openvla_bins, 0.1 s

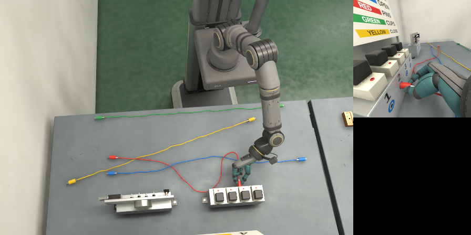R 241 246 1230, -5 95 29, -100 -5 2, 1, tips 12 30 104, 13 51 105, 5 38 53. Base. Camera 1282, 0 -37 -93

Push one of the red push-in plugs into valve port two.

128 128 128 128 128 128 0 128 128 128 128 128 128 128 128 128 128 128 128
